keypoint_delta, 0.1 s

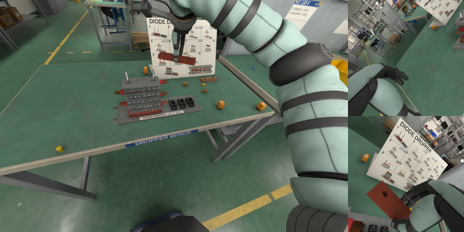R 27 169 417, 1 100 0, 20 0 98, 27, tips 13 19 104, 21 58 105, 5 59 105. L -449 77 109, 0 100 0, 9 0 -100, 72, tips 12 3 105, 21 -82 105, 5 -82 105. Base. Camera 397, 7 76 65, 100 -9 0

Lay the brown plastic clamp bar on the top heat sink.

R462491484507499514491499486t502520494i499489497m500490497 L500500500500500505500500496t500500500i500499500m500500500 B500500500
